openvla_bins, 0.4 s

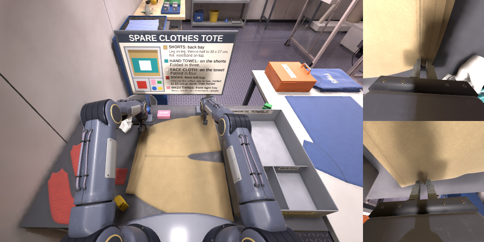R 141 -42 1056, 0 23 97, -100 0 1, 17. L -216 43 983, -1 51 86, -100 0 0, 14. Base. Head 0 49. Camera 785, 0 -66 -75

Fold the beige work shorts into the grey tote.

127 128 128 129 127 129 20 129 129 128 129 129 127 15 128 128 128 128 128
